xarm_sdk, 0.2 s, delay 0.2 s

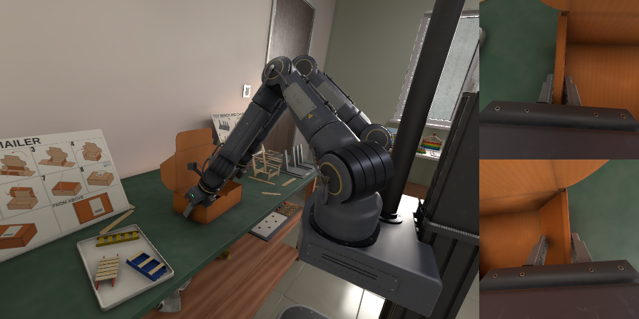R 534 -27 53, 44 7 -90, 1 -100 -7, 40. L 531 181 22, 48 10 -87, -1 -99 -11, 16. Base. Camera 31 728 461, 48 -82 -30, -85 -53 9
right.set_servo_cartesian([533.7, -27.1, 53.4, -175.4, -26.0, -1.7])
right.set_gripper_position(311)
left.set_servo_cartesian([530.8, 180.6, 21.8, -172.5, -28.7, -4.0])
left.set_gripper_position(121)
base.move(0.0, 0.0, 0.0)

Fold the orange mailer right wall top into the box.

right.set_servo_cartesian([533.2, -34.9, 44.7, -186.8, -30.0, 3.7])
right.set_gripper_position(243)
left.set_servo_cartesian([531.1, 180.0, 11.4, -171.9, -29.6, -4.3])
left.set_gripper_position(108)
base.move(0.0, -0.1, 0.0)
